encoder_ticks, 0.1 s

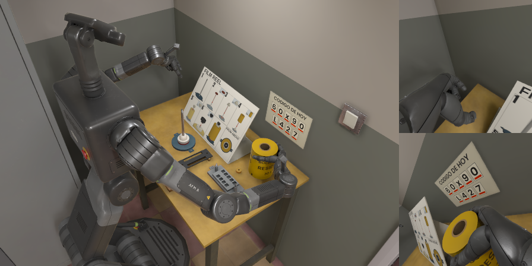R joints 32 32 -17 51 118 -61 -14, 561 -243 130, -5 96 -26, 100 5 1, 96, tips 15 -12 122, 21 109 121, 4 108 125, -12 107 121, -28 103 103. L joints 31 47 -21 106 23 -83 91, 549 366 228, 42 -27 -87, -54 -84 0, 36, tips 15 -12 125, 16 -83 125, 6 -44 74, -10 -40 66, -22 -39 60. Torso joints 381. Base. Camera -234 -826 1097, 45 59 -67, 79 -61 0
2410,2408,1850,2631,3391,1350,1888,96,15,-12,122,21,109,121,4,108,125,-12,107,121,-28,103,103,2404,2586,1805,3254,2304,1107,3078,36,15,-12,125,16,-83,125,6,-44,74,-10,-40,66,-22,-39,60,381,0,0,2048

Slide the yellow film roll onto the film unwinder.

2413,2407,1848,2630,3389,1351,1892,90,15,19,125,21,97,124,4,92,126,-12,101,123,-28,102,104,2404,2585,1804,3253,2304,1107,3078,36,15,-11,125,16,-83,125,6,-43,74,-10,-40,66,-21,-39,60,381,0,0,2048
